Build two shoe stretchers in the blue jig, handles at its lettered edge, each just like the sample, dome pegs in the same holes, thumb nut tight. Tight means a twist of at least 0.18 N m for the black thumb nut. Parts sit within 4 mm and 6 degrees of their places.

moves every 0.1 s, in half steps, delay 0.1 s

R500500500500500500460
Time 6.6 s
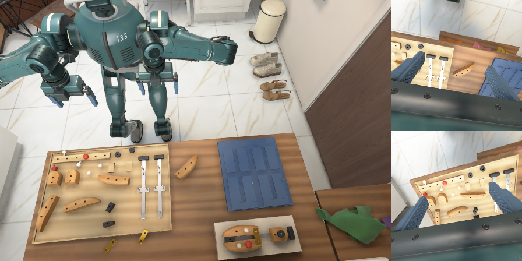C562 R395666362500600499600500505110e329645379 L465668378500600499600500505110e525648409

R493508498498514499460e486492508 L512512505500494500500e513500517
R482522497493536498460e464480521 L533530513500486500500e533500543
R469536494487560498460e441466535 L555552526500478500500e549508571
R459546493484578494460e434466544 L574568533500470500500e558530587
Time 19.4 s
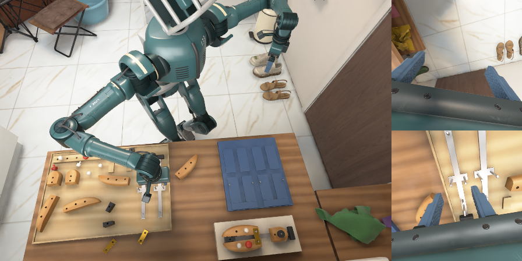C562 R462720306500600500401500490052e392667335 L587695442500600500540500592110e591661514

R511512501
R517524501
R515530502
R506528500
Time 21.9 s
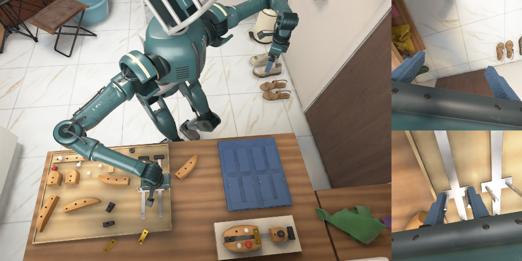C562 R461742306500600500400500491040e393669334 L587695442500600500540500592110e591661514

R500440500
R500426500
R500432500
R502456499
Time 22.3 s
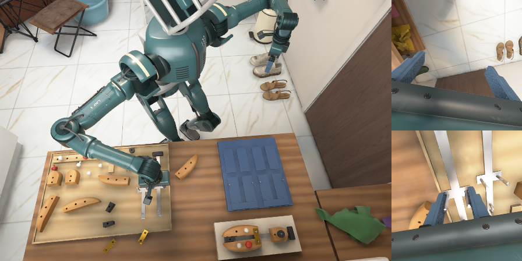C562 R461729306500600500400500491040e392668336 L587694442500600500540500592110e591661514

hold
R500498500
hold
hold
hold
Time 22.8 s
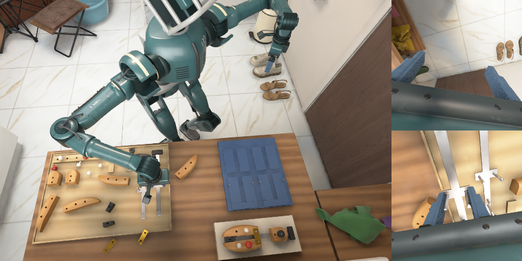C562 R461727306500600500400500491040e392668336 L587694442500600500540500592110e591661514

R509470502
R524446505
R563446511
R601466517e578480446
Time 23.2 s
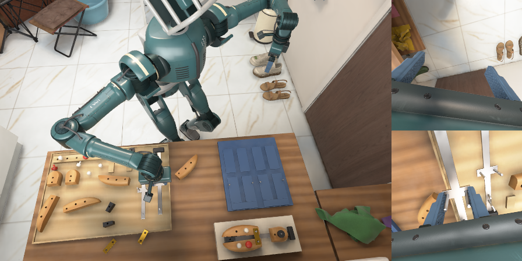C562 R467719307500600500400500491040e396666332 L587694442500600500540500592110e591661514

R623484521502498501500e601476440
R626494524
R625498523
R627498522
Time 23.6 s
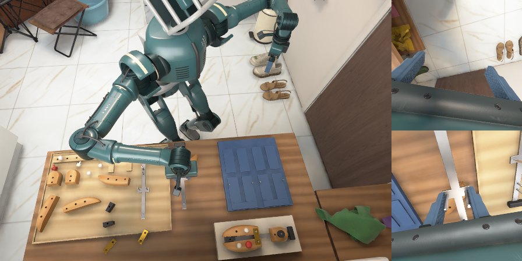C562 R492717312499600501400499491040e418663321 L587695442500600500540500592110e591661514

R627498522
R626500524502498499500
R625500523e627490495
R627500522
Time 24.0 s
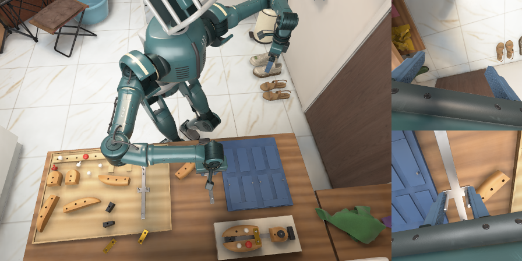C562 R519717317499600501400499490040e444661317 L587694442500600500540500592110e591661514

R627500522
R623508521
R609534519500498500500
R590562516
